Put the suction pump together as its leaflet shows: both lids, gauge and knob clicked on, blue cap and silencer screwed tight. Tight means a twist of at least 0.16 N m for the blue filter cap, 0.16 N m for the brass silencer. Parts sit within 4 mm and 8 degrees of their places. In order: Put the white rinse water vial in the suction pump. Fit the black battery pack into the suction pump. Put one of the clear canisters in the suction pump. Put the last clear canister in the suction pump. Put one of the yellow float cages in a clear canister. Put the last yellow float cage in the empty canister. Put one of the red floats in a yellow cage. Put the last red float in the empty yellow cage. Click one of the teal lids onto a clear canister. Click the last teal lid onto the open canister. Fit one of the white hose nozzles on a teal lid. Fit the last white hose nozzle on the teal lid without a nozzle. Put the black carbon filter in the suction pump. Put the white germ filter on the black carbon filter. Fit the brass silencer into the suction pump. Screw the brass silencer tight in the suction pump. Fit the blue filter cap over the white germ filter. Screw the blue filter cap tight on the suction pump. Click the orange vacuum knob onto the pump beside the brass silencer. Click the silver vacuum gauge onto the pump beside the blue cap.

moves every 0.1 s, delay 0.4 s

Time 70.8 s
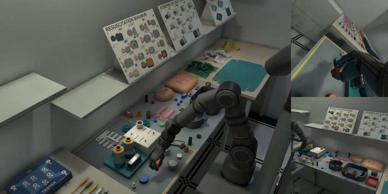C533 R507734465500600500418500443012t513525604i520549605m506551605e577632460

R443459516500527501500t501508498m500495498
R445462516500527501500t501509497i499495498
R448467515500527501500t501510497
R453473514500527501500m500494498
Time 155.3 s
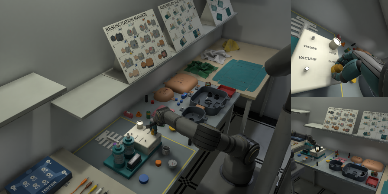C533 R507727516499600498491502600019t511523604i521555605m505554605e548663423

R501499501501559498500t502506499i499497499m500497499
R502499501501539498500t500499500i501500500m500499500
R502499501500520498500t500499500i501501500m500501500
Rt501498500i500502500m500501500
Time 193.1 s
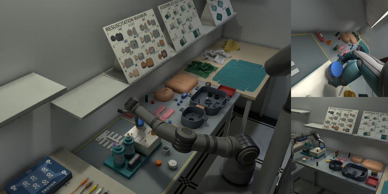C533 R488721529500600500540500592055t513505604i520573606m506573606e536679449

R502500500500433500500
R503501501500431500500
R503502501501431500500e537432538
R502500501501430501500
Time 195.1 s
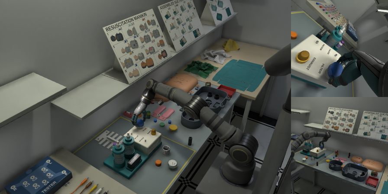C533 R488721529500600500422500438045t513508604i520566606m506565606e553665486

R501500501500511500500t501514499i499494499m499493499
R501500501500531500500t501516498i499492498m499491498
R501499501500549500500e504456458
R501500500500561500500t500516497i499489498m500489497
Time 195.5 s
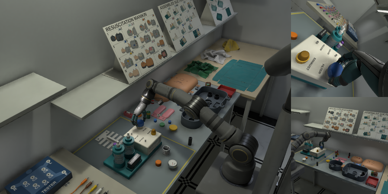C533 R488721529500600500422500437042t513510605i520564606m506564605e553665486

R501500500500565499500
R502500500500567499500
R502500501500567499500i499491499e497484446
R503500501500567500500
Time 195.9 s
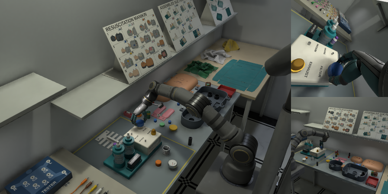C533 R488721529500600500404500474039t513511605i520563605m505563605e554655476

R502500500501567500500
R502500500501567500500e466541436
R501499500501567499500
R500499499501567499500
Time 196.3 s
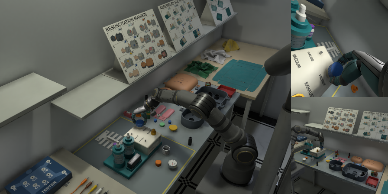C533 R488722529501600499411501545039t512512604i521563606m506564605e553648460

R500499499502568499500
R500499499502568499500
R501499499502558498500t501508499i499495499m500495499
R501500499501540499500t501500500i500501500m501500500
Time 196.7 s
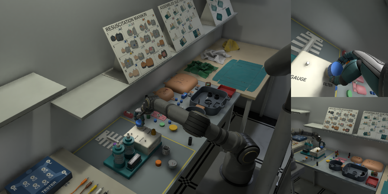C533 R488722530499600498463502593039t513512604i521563606m506564605e543662442

R501500499500522499500t501499500m500501500
Rt501499500i500502500m500501500
Rt501498500i500502500m500501500
R501500499500501499500t501497500i500503500m500502500
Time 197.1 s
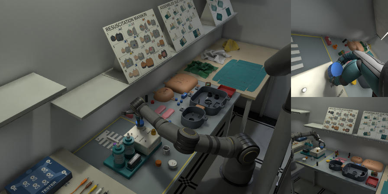C533 R488722530499600500527500596041t512511604i521564606m506565605e537677445

R501500500t500492500i500510499m499508499
Rt500494500i499509499m499510499
Ri499506500m499506500
R500499501500487500500t500499500i499501500
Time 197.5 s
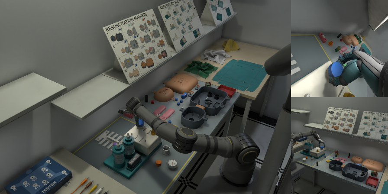C533 R488722529500600500534500594045t513509604i521567606m506568606e536679447

R500499501499468501500m500499500e506483478
R501499500499449501500i500499500m500499500
R502500500500439501500
R502500500501435500500
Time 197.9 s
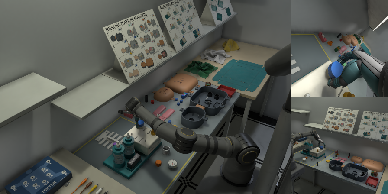C533 R488722529500600500533500595059t513504604i520575605m505576605e536679447

R502501500501434500500e533434526
R502501501501434500500
R501499501501433501500
R500496501501433501500e531469561
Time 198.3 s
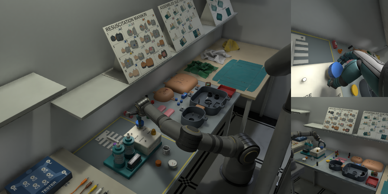C533 R488722529499600498474502597059t513503604i520575605m505575605e541665441

R499494501501433502500e521488558
R498495501500432502500e509507555
R499497502500432502500t500502500e502520554
R500498502499432502500t500506500i500495500m500495500
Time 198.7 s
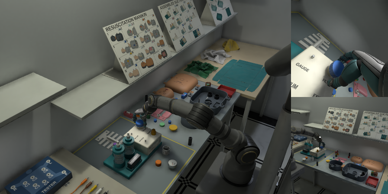C533 R489723529502600499417502556059t513503604i520575605m505575605e552648456

R501499502499433501500
R503500501498445501500t500506500i500495500m500495500
R504501501499465500500t500501500i500495500m500495500
Rt499500500i500495500m500495500
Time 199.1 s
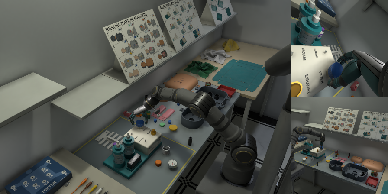C533 R488721529501600501401501487056t513505604i520574605m505574605e554652473

Ri500495500m500495500
Ri500495500m500495500
Rt500502500i500499500m500499500
R501500501499501500500t500507500i500498500m500498499
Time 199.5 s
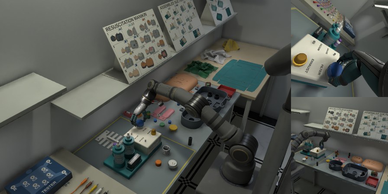C533 R488721529500600500419500442045t513509604i520566605m505566605e553662484

R500500501499518500500t501513499i499495499m500495498
R500500501500541500500t501517498i499492499m500492498e503466467
R500500500500561500500t501515498
R501500500500571499500t501517497i499490498m500492498
R502500500500574500500e503468441
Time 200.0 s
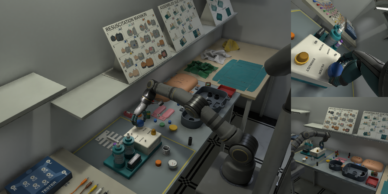C533 R488721529500600500418500442041t513511604i520565606m505565605e553662484

R502500500500575499500
R502501500500575499500i499492499
R502501500501575500500e469528430
R501500500502575500500
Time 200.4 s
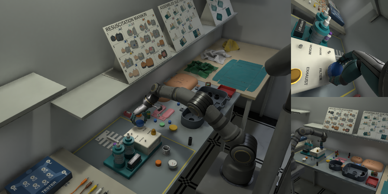C533 R488722529500600499400500500039t512512604i520564605m505564605e555649469

R500498500502576500500t502514498i498489498m499490498
R499498500502576499500
R499499499502575499500t501512499i498490499m500492499
R500499499503559499500t500506500i500497500m500497500
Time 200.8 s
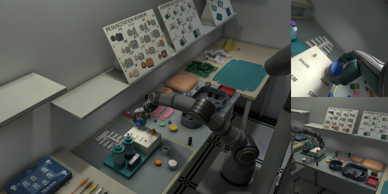C533 R488722530501600498431502572039t513514604i521565605m506565605e548654448

R501500499502539499500t501501500i501501500m501501500
R501500499501519499500t501500500i501502500m501502500
Rt501499500i500502500m500502500
Rt501498500i500503500m500502500
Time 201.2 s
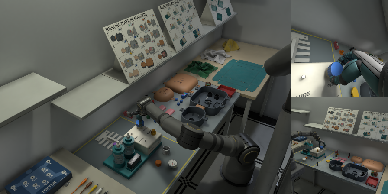C533 R488722530499600498505502600039t512512605i520564605m505564605e538675443

Rt501495500i500505500m500504500
Rt500493500i499507500m500507500
hold
R500499501500497500500
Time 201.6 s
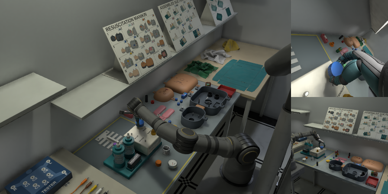C533 R488722529500600500529500596044t513511605i521568605m506568605e536678446

R500499501500478500500e504490485
R500499501500456500500
R501500500500439500500
R502500500500431501500
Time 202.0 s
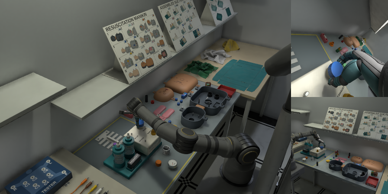C533 R488722529500600500529500596056t513505605i520574606m506574605e536678446

R503502500500429501500e537427529
R502501500501427501500
R501499500501427501500
R499495501501426502500e532473566
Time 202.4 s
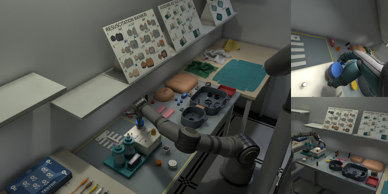C533 R488722529500600499485501599058t513504605i520575606m506574605e541666441

R498493501501426502500e519495562
R499494502500426503500t500502500i500498500m500497500e507514558
R500496502500426502500t500504500i500496500m500495500
R501498502499430502500t500504500i500496500m500495500
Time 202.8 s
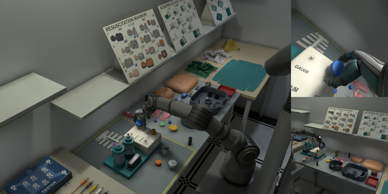C533 R489723529502600499414502551058t513504605i520575606m506574605e553648458

R502500502499448501500t500504500i500496500m500495500
R503501501498470501500t500504500i500496500m500495500
Ri500495500m500495500
R502500500t500504500i500495500m500495500
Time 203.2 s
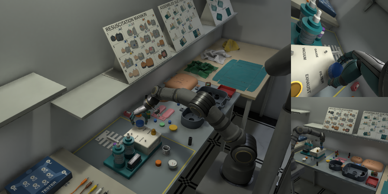C533 R488722529501600501401501484052t513506605i520572605m506571605e554654476

Rt500504500i500495500m500498500
Rt500499500i500495500m500500499
R501500500500511500500t500503499i500498499m500497499
R500500500500531499500t501509499i499496499m500494499
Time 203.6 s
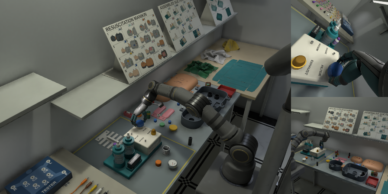C533 R488722529500600500413500450043t513510605i520566606m506566606e554660482

R501499500500550499500t501516498i499493499m500491499e505465459
R501499500500563500500t502517498i499492499m500491498
R501499500500567500500t502518497i499492499m500491498
R502500500500569500500i499492499
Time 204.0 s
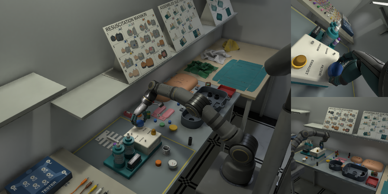C533 R488722529500600500411500454041t512511604i520564605m506565605e554657480

R502501500500569499500e486499441
R502501500501569500500m499490497
R501500500501569500500
R500499500502569500500t502515497i498490498
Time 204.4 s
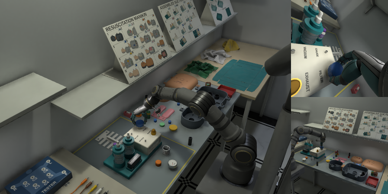C533 R488722529500600499402500518039t512512604i520564605m506564605e555648465

R500498500502569499500
R499498500502569499500
R500499499502560499500t500508499i499495499m500495499e476559499
R500499499502542499500t500501500i500501500m500501500
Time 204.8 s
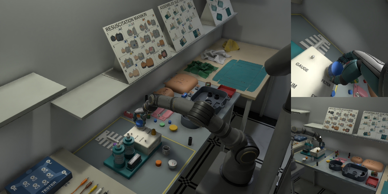C533 R488722530500600498440502580039t513514604i521565605m505565605e546656446

R501499499501523499500t501500500i501502500
Rt501499500i500502500m500502500
R501499500500503500500t501498500i500502500m500502500
Rt501497500i500502500m500502500
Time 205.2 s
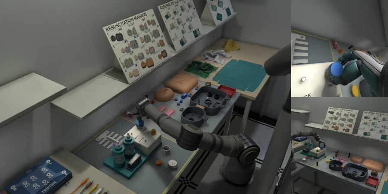C533 R488722530499600499506501600040t513512604i520564605m505565605e538675442

Rt500492500i500509500m500507500
Rt499494500i500507500
Ri499505500
R500500501500484500500i499501500m501502500
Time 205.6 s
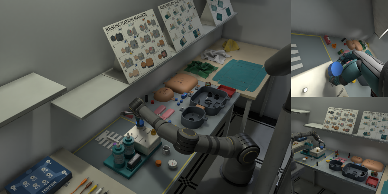C533 R488722529500600500519500598044t513511604i521568605m505568605e537676443

R500500501499463500500
R500500501499443500500e521450492
R502500500500433500500
R502501500500429501500
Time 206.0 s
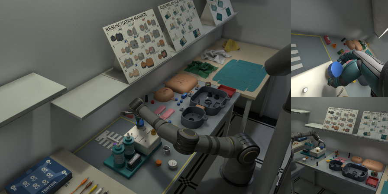C533 R488722529500600500519500598057t513505604i520575605m505574605e537676443

R502500500501428501500e542436555
R500498500501428501500
R499495500501427502500
R498494501501427503500
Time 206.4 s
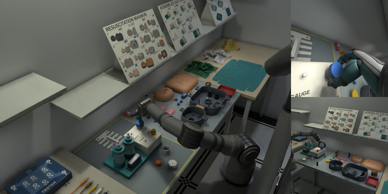C533 R488722529500600498462502593058t513504604i520575605m506575605e545658444

R499495502500426503500t500502500i500499500m500499500e506516559
R500496502499427503500t500506500i500495500m500495500e497533557
R501498502499427501500
R502500501498443501500t500505500i500495500m500495500
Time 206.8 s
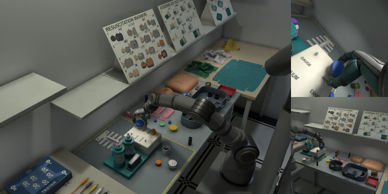C533 R488723529502600500405502530058t513504604i520575605m506575605e555647464

R503501501499464500500t499500500i500495500m500495500
Rt500499500i500495500m500495500
R502500500t500499500i500495500m500495500
Ri500495500m500495500
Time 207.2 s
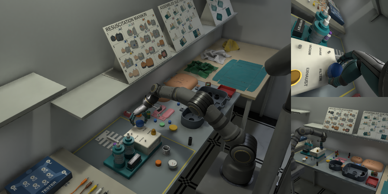C533 R488722529500600501407501463050t513508604i520571605m506570605e554658481

Ri500495500m499500500
R501500501499502500500t500504500i500499500m500498499
R501500501499518500500t500511499i500496499m500495498
R501500501500538500500t501518498i499493499m500491498
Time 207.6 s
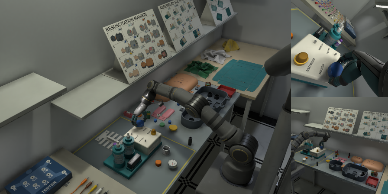C533 R488722529500600500418500443044t513508604i520565605m506565606e553662484

R501499500500554500500t501518497i499491498m499490497
R501499500500562500500t501519496i499489498m499489497e506460450
R501499500500565500500t501520496
R502499500500566500500
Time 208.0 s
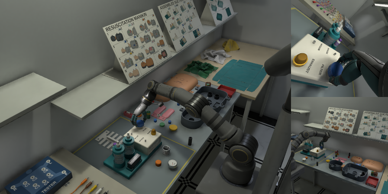C533 R488722529500600499410500456040t513512604i520564605m506564605e554659481

R502499500500562500500t502519497
R502500500501556500500
R501500500501551499500e477518450
R501500500501549499500
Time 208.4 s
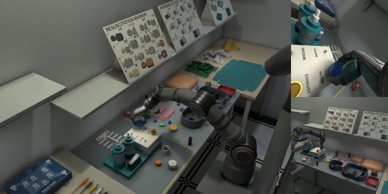C533 R488722529500600499403500523039t512512604i521563605m505564605e555648466

R500499500501548499500
R500499499501548500500
R500499499501548500500
R500499500501548499500e475556482
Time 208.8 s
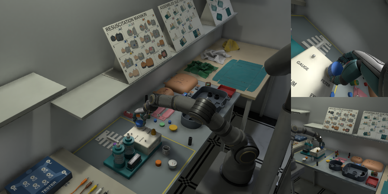C533 R488722530500600499432501573038t513513604i521564605m505565605e550650451

R501499500501550499500t506518497i497489498m500488497
R501499500501549499500
R502499499501538499500t509518497
Rt512519497
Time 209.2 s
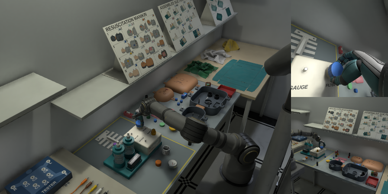C533 R488722529499600499477501597038t509513604i521563605m505565605e541665441

hold
Rt516518497m498488497
Rt517519497i497489498
R501499499499502500500
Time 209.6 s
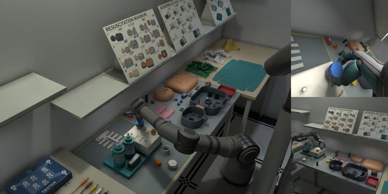C533 R488722530500600500520500598037t505514604i521563605m507564605e537676443

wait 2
Rt510510499i498494499m499493498
R500498499t501501500i500499500m500499500
Rt500499500i500501500m500501500
Rt500498500i500501500m500501500
Rt501498500i500502500m500501500
R501499500t501497500i500502500m500502500
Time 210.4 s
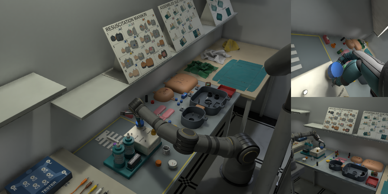C533 R488722530500600500522500597038t504513604i521564605m506565605e537677444

Rt503493500i499508499m500507499
Rt505492500i499509499m499509499
Rt506494501i499506500m499505500
hold
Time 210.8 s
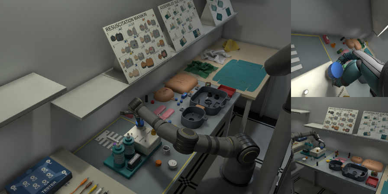C533 R488722529500600500523500597044t505511604i522567605m506568606e537677444

R501495501t504506500i499493500m500495500
R501488500t502505500i499494500
R501482499500497500500t501505500i500495500m500495500
R501481496500492500500t501501500i500499500m500499500
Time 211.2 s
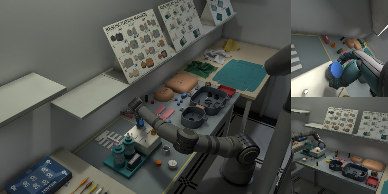C533 R488722529500600500523500597059t510503604i521575605m505575605e537677444

R502484493500485500500t501506500i500497500m500498500
R503488491500480500500t500502500i500499500m500498500
R504491488500476500500t500504500i500497500m500497500
R504494485500474500500t500511499i500494500m500493499e514477477
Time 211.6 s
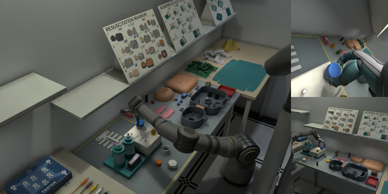C533 R488717529500600500519500598048t513509604i520568605m505570605e537674444

R505496483500474500500t500499500i500501500m500499500
R506497481500474500500t500497500i500502500
R506498479500474500500
R506499477500473500500
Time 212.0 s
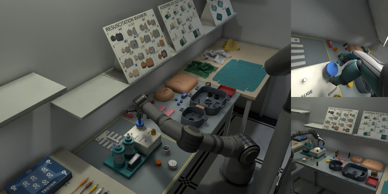C533 R489714525500600500497500600039t513514604i520565605m505566605e541667437

R506501475500473500500
R507502474500474500500
R507503474500474500500
R507503473499474500500
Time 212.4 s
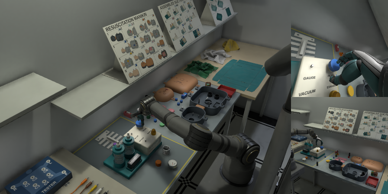C533 R491713519500600500469500595042t513512604i520567605m505567605e547658431

R507503473499474500500
R508504473499474500500e532470513
R508504473500473500500e532472517
R508506473500473500500e532474521
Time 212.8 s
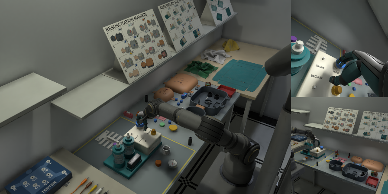C533 R493714509500600500440500580043t513512604i520567605m505567605e557647431

R509507474500473500500e532476526
R509508475500474499500e530480529
R510509476500474499500e527484529
R510510477499474500500e522487527
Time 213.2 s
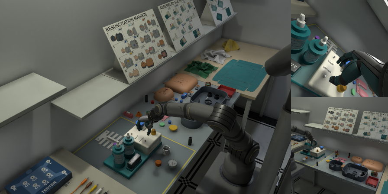C533 R495716501500600500422500562043t513512604i520567605m505567605e567638435

R511512478499473500500
R512514480499473500500
R513516482500473500500
R514517484500474500500
